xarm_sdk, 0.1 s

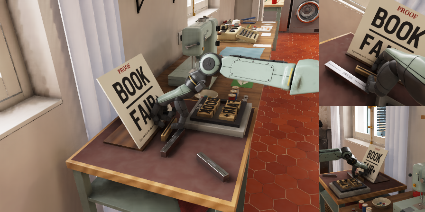R 601 -104 15, 9 21 -97, 98 -18 5, 10, tips 22 36 128, 23 77 131, 8 52 89, -13 48 79. Base. Camera 452 657 484, 20 -88 -44, -98 -19 -6
arm.set_servo_cartesian([601.3, -104.3, 14.7, 176.8, -13.0, 80.1])
arm.set_gripper_position(70)
arm.move_thumb(22.5, 35.9, 128.1)
arm.move_index(23.3, 76.8, 131.1)
arm.move_middle(7.5, 52.1, 89.3)
arm.move_ring(-13.4, 48.3, 79.4)
base.move(0.0, 0.0, 0.0)

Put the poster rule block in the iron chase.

arm.set_servo_cartesian([601.5, -104.0, 12.6, 177.1, -13.0, 80.0])
arm.move_thumb(22.4, 35.9, 129.1)
arm.move_index(23.3, 77.9, 130.1)
arm.move_middle(7.4, 52.2, 89.0)
arm.move_ring(-13.4, 48.7, 78.7)
base.move(0.2, 0.0, 0.0)
